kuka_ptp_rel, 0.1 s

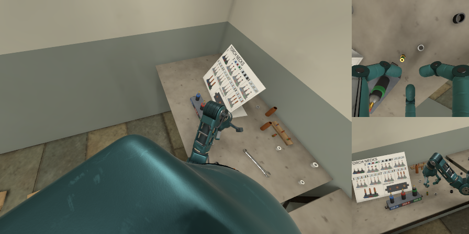R joints -30 16 126 -31 -109 -151, 425 140 99, 1 0 -100, -95 30 -1, 36, tips 0 -26 136, 23 13 136, -23 13 137. Torso joints 679. Base. Camera 74 52 709, 34 40 -85, 76 -65 0

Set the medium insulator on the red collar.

PTP_REL {A1 1.30, A2 -3.16, A3 2.60, A4 -1.21, A5 -0.15, A6 1.46}
GRIP(36.3)
